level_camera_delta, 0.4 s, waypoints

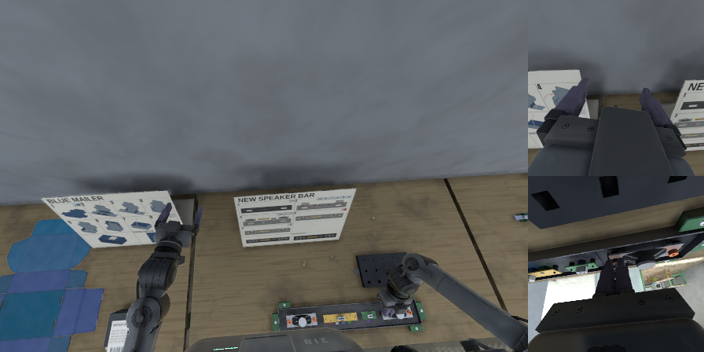R 490 905 -216, 4 78 -62, 100 0 7, 8. L -266 634 135, 0 46 89, 99 15 -8, 94. Base. Head -4 68. Camera 945, 0 93 38, 100 0 0

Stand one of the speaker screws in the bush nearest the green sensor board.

R500502500500500500493 L500500500499500500500 B500500500
